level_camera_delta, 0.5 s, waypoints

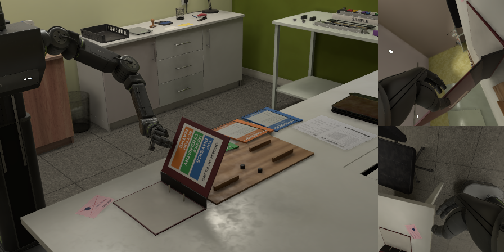R -689 784 1326, 97 21 9, -21 98 -2, 22, tips 12 22 104, 20 57 105, 6 57 105, -8 34 55, -18 33 50. L -87 780 1584, 82 14 -55, 46 42 79, 18, tips 13 -24 105, 20 -55 106, 5 -54 105, -8 -34 56, -18 -33 50. Base. Camera 920, -1 41 91, 100 3 0

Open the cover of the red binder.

R500500500500500500501t500500500i500500500m500500500r500500499l500500500 L526527522477487541499t500499499i500500500m500500501r499500500l500500501
